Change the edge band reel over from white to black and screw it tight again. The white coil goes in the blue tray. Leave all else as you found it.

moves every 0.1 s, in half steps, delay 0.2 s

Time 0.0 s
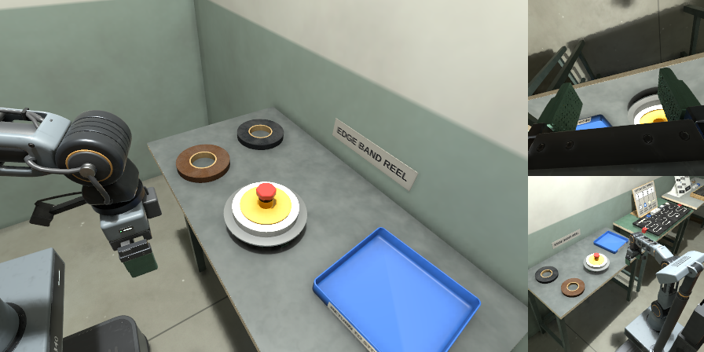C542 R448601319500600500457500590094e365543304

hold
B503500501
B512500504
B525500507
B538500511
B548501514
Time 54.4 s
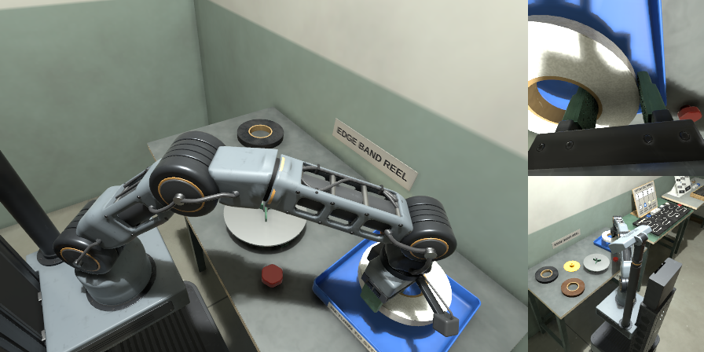C542 R555632314499600499414498449050e474570329

R499496502502500497500
hold
hold
R502510501
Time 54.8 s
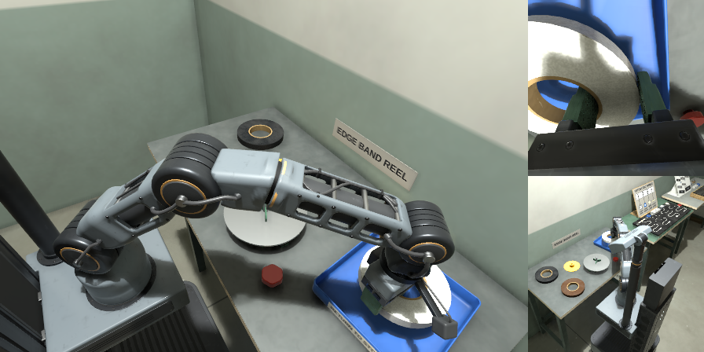C542 R555632314500600500414499449050e473569329

R501526503
R501542503
R501546503
R500538500
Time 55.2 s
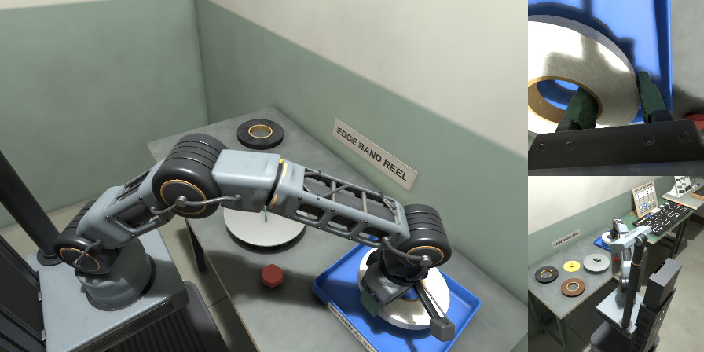C542 R555636314500600500414500449050e474570329

R500526500
R498518499
R500514500
R500506500
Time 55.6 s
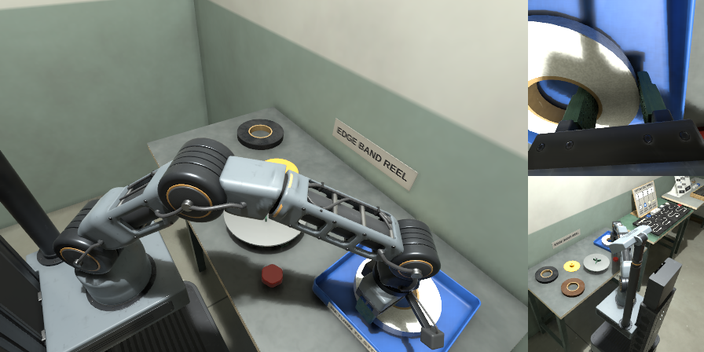C542 R555644314500600500414500449050e475572329

hold
hold
R500502500500500500510
R500500500
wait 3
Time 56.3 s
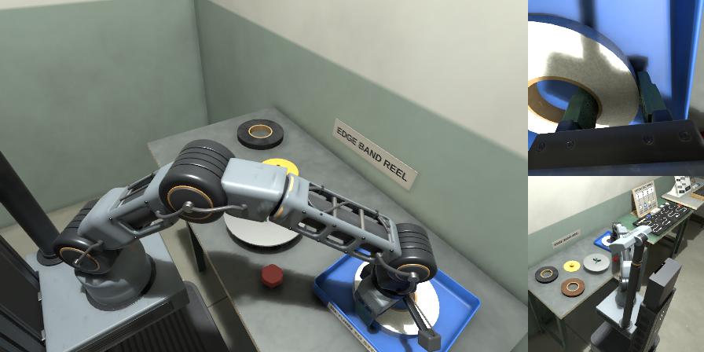C542 R555645314500600500414500449050e476572329

hold
hold
R502496501
R502478501
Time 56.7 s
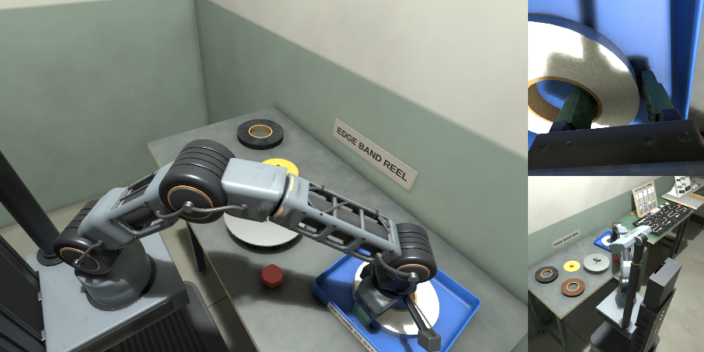C542 R555645314500600500414500449060e476572329

R499454502500500500506
R494424510
R488410523
R476420551
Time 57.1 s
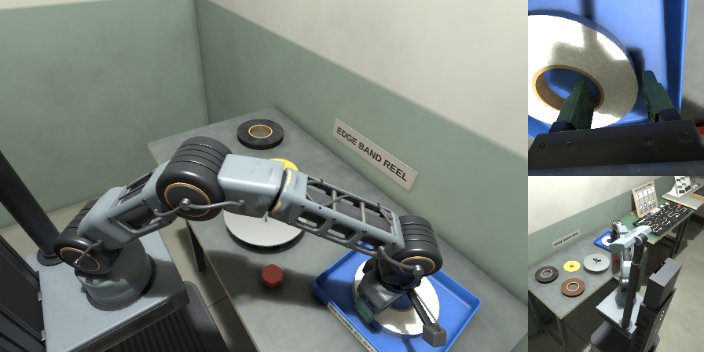C542 R555634315500600500414500449060e474570329

R461446577
R452466595
R450476598
R450482598
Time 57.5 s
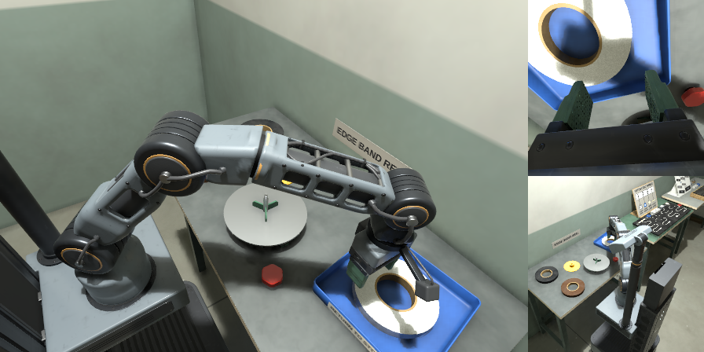C542 R547623332500600499414500449066e465560336

R450482598
R450482598
R452482599
R451484601
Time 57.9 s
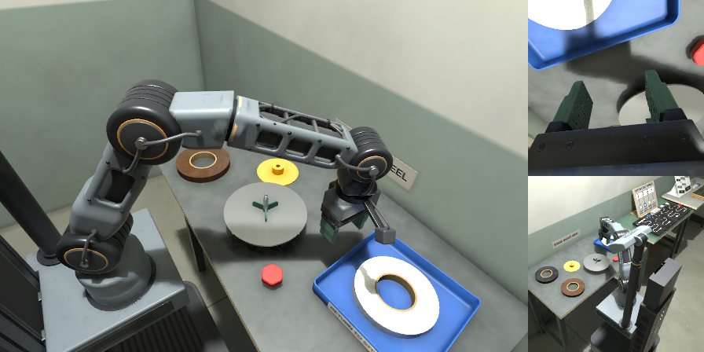C542 R538620350500600499414500449066e455554343

R449486600
R449488600
R449490600
R451494601
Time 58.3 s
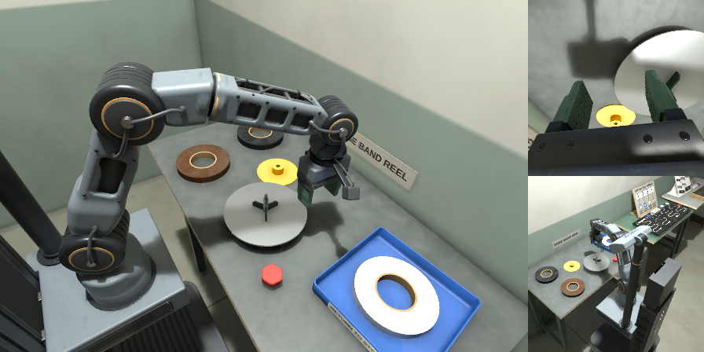C542 R527617371500600499414500449066e448550348

R451496601
R449500600
R448502602
R450506603
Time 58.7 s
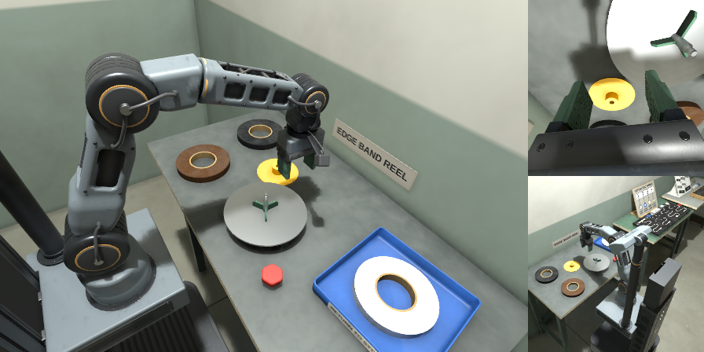C542 R517616392500600499414500449066e443550354

R451508601
R450510598
R450512598
R451512601
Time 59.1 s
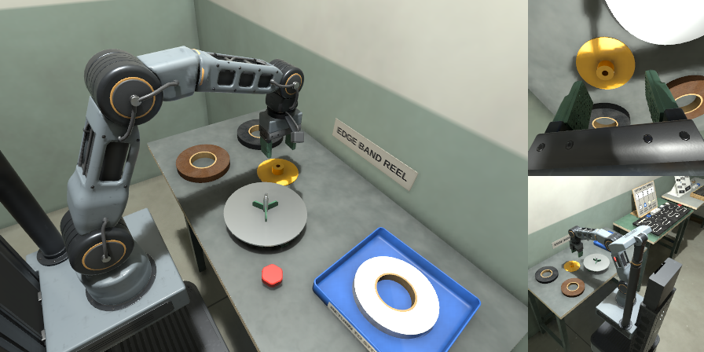C542 R506617413500600499414500449066e442551361

R449512600
R449512600
R449512600
R449512600
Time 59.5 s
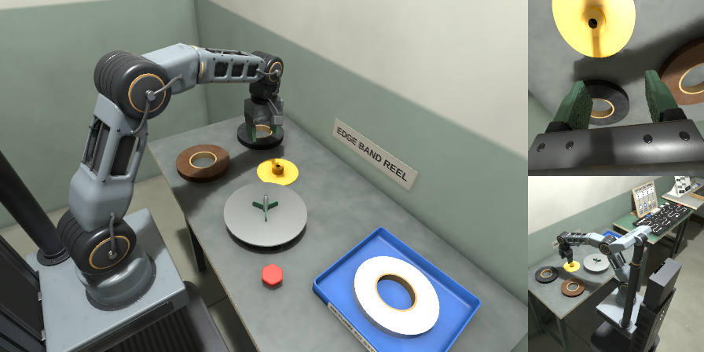C542 R496620434500600499414500449066e442555371

R449514600
R453528593
R461542581
R475550553
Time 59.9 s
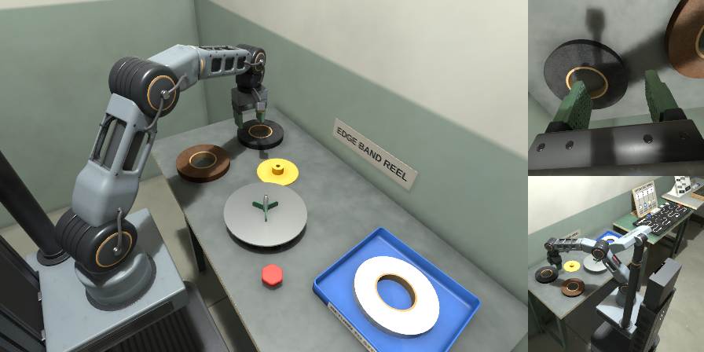C542 R485623454500600499414500449066e442562383

R488546523
R499528506
hold
R500500500
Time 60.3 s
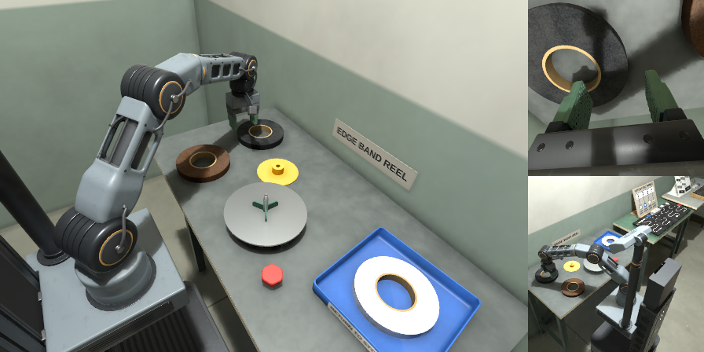C542 R482632461500600500414500449066e442567389

hold
R501502498
R508514498
R515530495
R512550496
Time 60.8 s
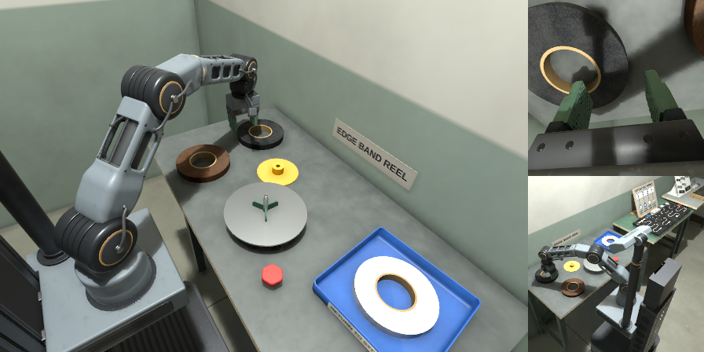C542 R482633461500600500414500449066e442568389

R505558499
R502552501
R500538500
R500520500
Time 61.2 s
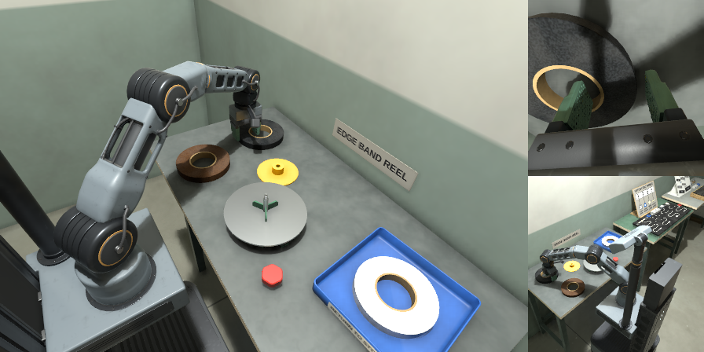C542 R484644461500600500414500449066e444570391

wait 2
R500498500500500500460
R500500500500500500460
R500500500500500500460
hold
R499500497500500500460
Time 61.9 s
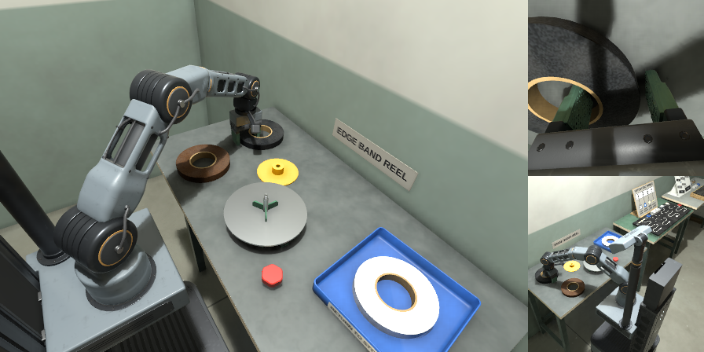C542 R484646461500600500414500449062e444571391

R501500498500500500460
R501500498500500500490
R500500500500500500490
R500500500500500500490
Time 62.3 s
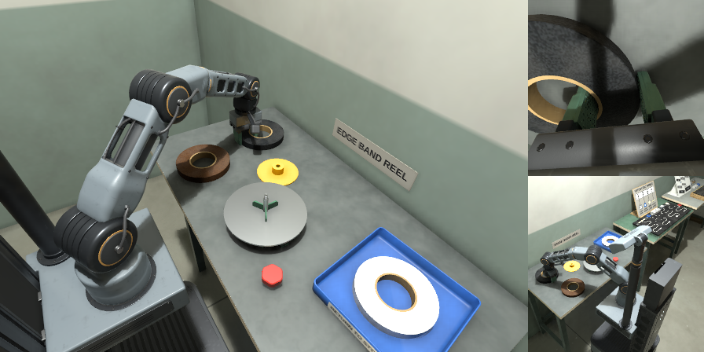C542 R484646461500600500414500449050e444571391

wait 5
R500478500
R500454500
R502418501
R501396498
R503390483
R502400462
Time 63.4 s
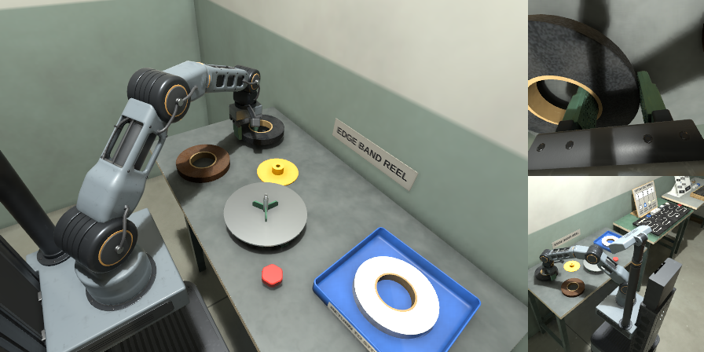C542 R484635461499600499414499449050e443568389

R503428432
R505456410
R507478395
R505490391
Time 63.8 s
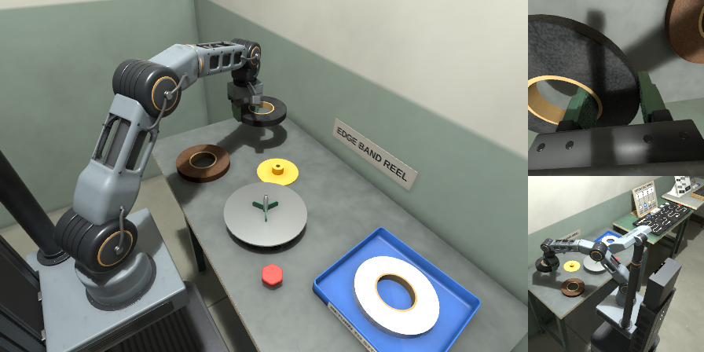C542 R484618451499600500414499449050e440558377

R504496388
R506496389
R507496387
R506498389
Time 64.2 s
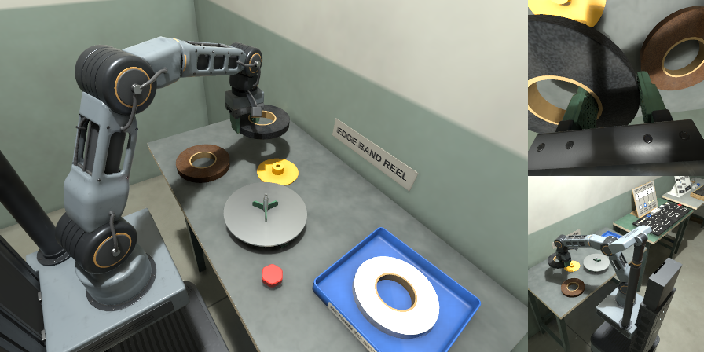C542 R485616428499600500414499449050e434549361

R506498389
R508498390
R506496389
R506496389
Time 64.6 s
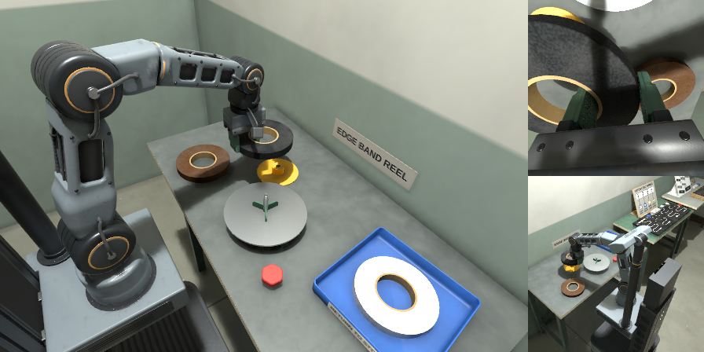C542 R487616402499600500414499449050e426544348

R506496389
R508498390
R507502392
R505506398
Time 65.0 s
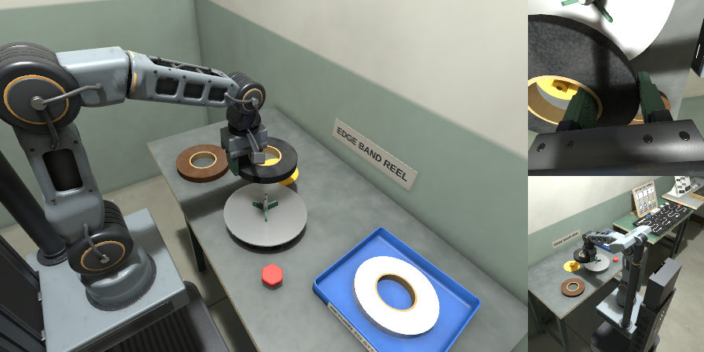C542 R487616379499600500414499449050e417543340

R503520432
R502530469
R502524492
R501508498
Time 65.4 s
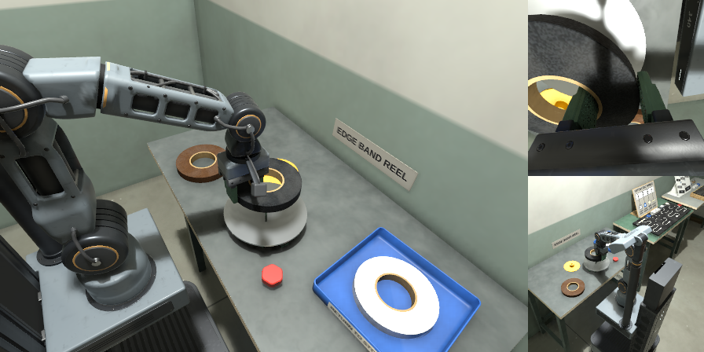C542 R488619365499600500414499449050e413543338

hold
hold
R502514501
R503530499
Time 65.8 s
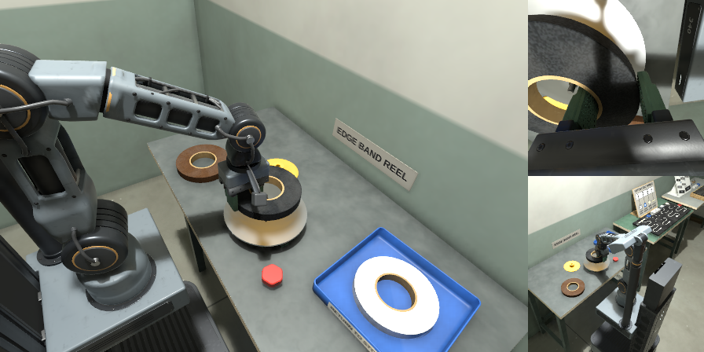C542 R488622364499600499414499449050e414543338

R501542498
R500544500502500497500
R499538502
R500528500
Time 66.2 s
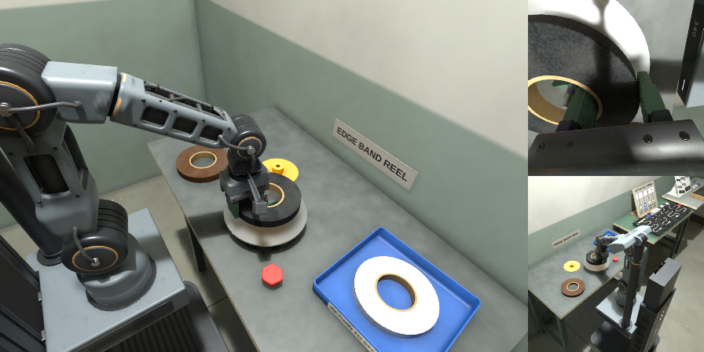C542 R488630364500600500414499449050e417543339

R500522500
R500520500
R500510500
hold
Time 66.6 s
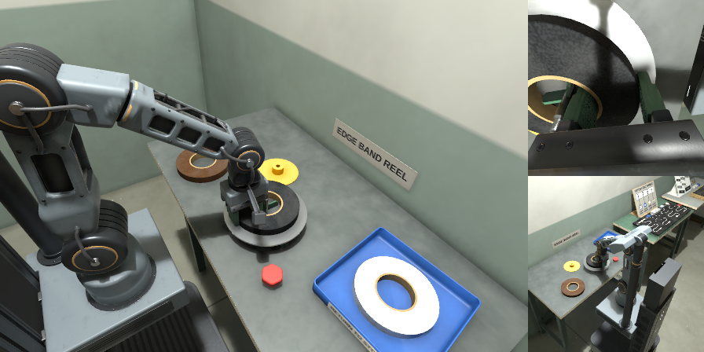C542 R488636365500600500414500449050e420543340

hold
R502500501500500500510
hold
R500500500
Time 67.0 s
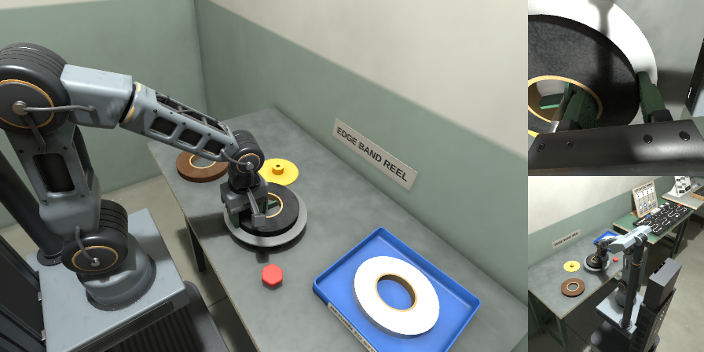C542 R488636364500600500414500449050e420543340

hold
hold
hold
R500490500
R500470500
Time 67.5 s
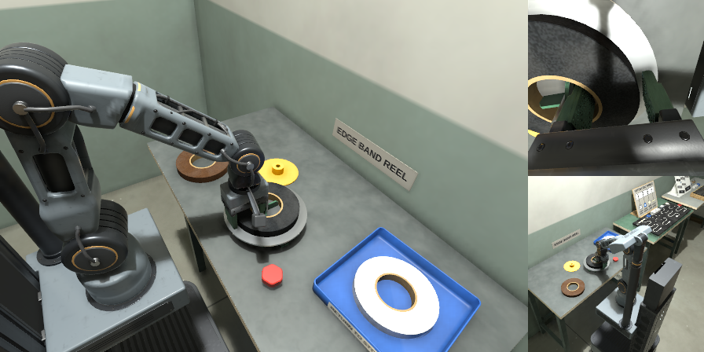C542 R488636364500600500414500449060e420543340

R500446500
R500426500
R504424512500496500503
R513438536500490500500
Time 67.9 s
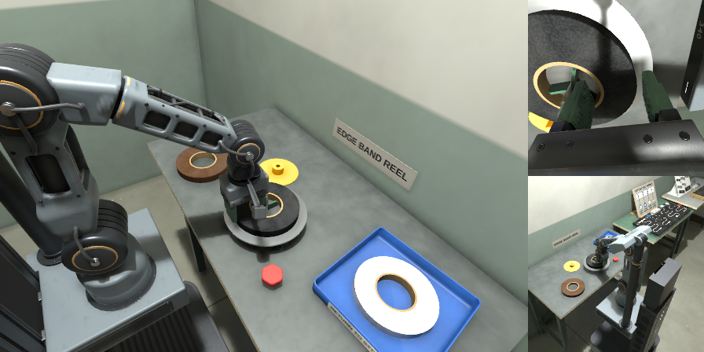C542 R488626364500600500414500449060e415543338

R525462564499482502500
R535488586499476502500
R539504598500472500500
R540510601502470501500
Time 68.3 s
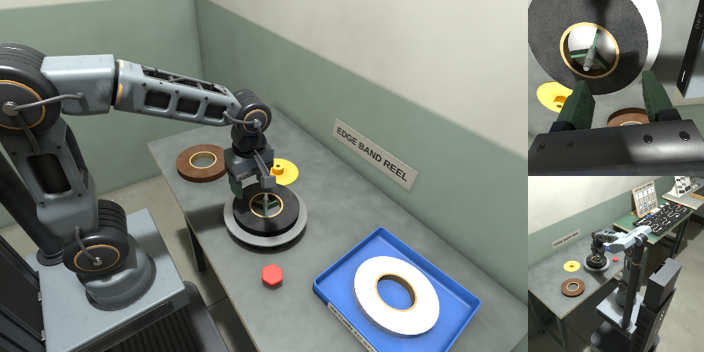C542 R494618379500600499422499437060e421543341

R538510600502470501500
R540510601500470500500
R540510601501470498500
R540512601503470499500
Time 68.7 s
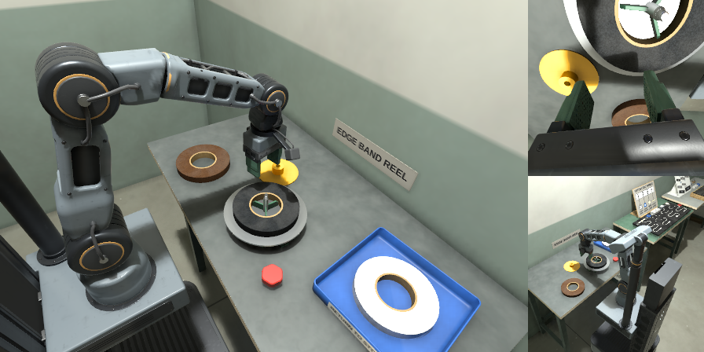C542 R501619397499600499435499424063e434546352

R538526593503472499500
R533546581503476499500
R523558558501482498500
R512556531
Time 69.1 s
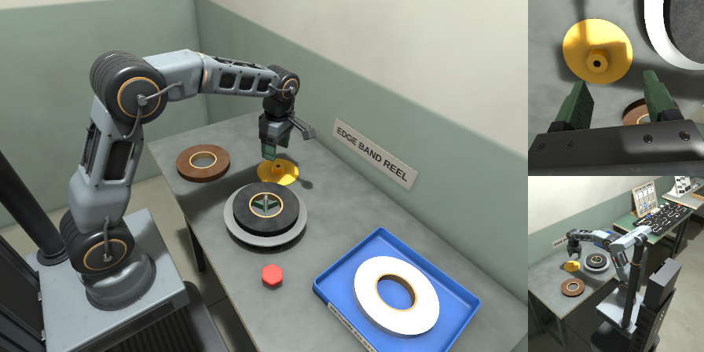C542 R509624416500600500452500412063e446554364

R504538509
R502518501
hold
hold
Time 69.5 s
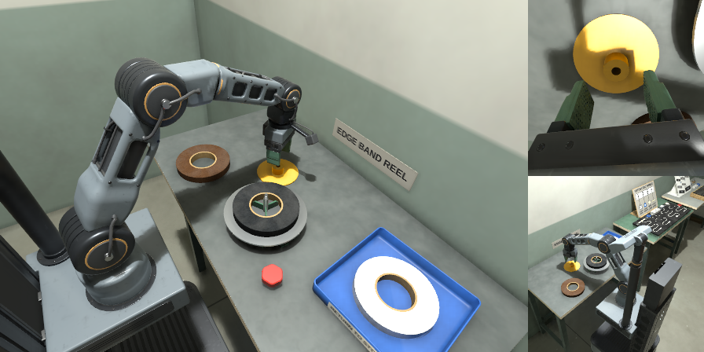C542 R510632420500600500455500411063e449557368

hold
R500516500
R500532500
R501548498
R499552497
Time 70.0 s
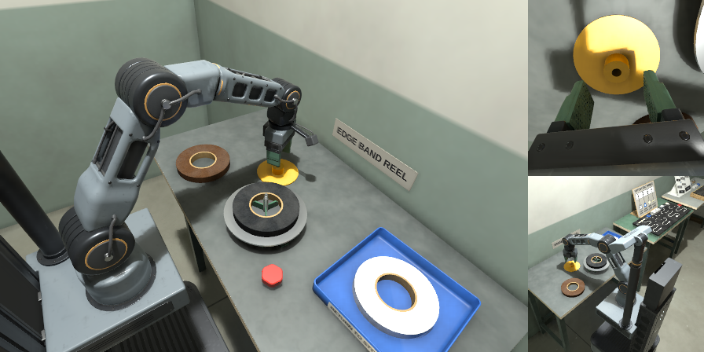C542 R510635420500600500455500411063e450558369

R498546499
R500532500
R500516500500498500500
hold
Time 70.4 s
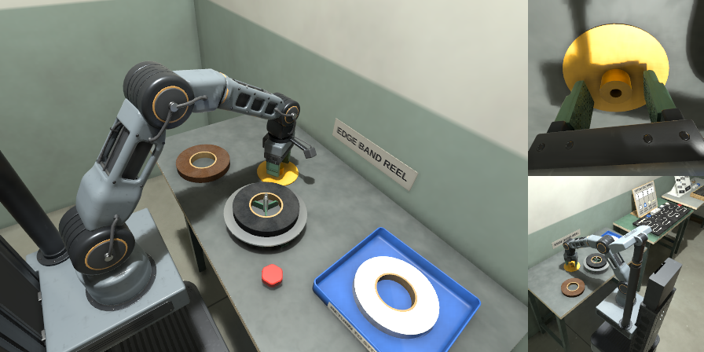C542 R510645420500600500455500411063e452560370

hold
R500500500500500500460
R500500500500500500460
R500500500500500500460
hold
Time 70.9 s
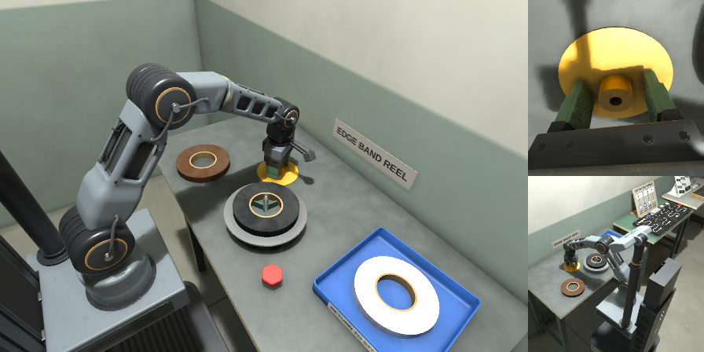C542 R510646420500600500456500410063e452560371

R500500500500500500460
R500500500500500500460
R500500500500500500461
hold
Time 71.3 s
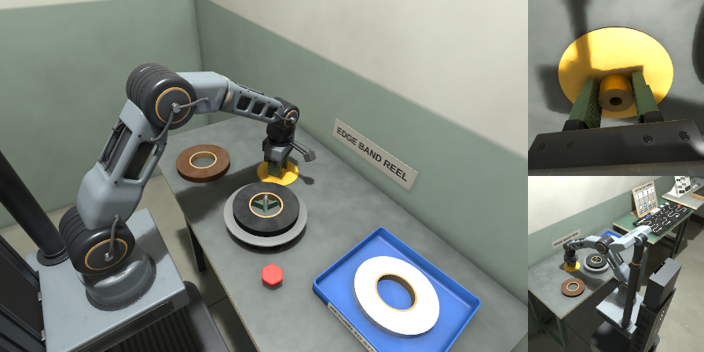C542 R510646420500600500456500410036e452560371

hold
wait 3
R500480500
R500456500
R500426500
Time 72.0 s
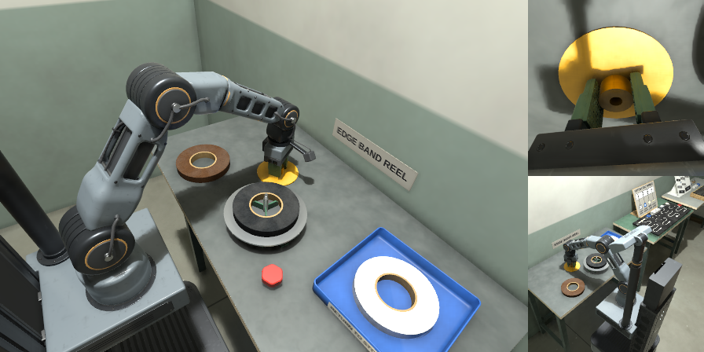C542 R510643420500600500456500410035e452560370

R501408498
R498398487
R495402469
R488426442
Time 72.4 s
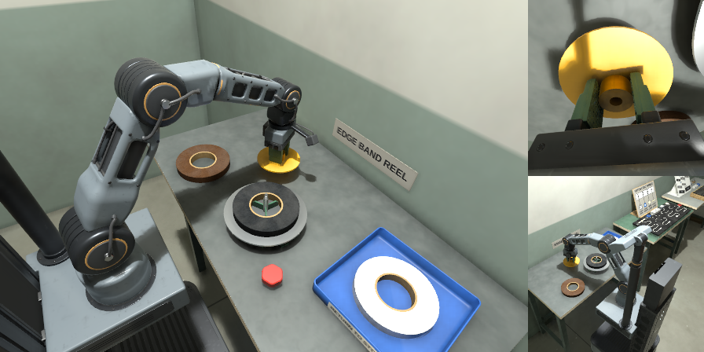C542 R510627419500600500456500410035e448555366

R484452418
R481476403
R480490397
R479500394
